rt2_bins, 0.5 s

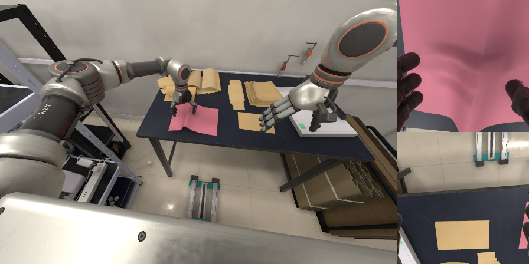R 426 -230 1010, 0 0 -100, 0 100 0, 126, tips 0 -75 145, 23 74 147, 0 74 147, -23 74 147. L 649 157 810, 0 0 -100, 7 -100 0, 89, tips 0 55 144, 23 -51 146, 0 -51 146, -23 -51 147. Camera 124 10 1318, 61 8 -79, 13 -99 0

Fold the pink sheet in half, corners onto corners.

0 128 128 128 128 128 128 0 128 128 128 128 128 128 128 128 128 128 128 128 125 88 152 128 128 128 80 128 128 128 128 128 128 128 128 128 128 128 128
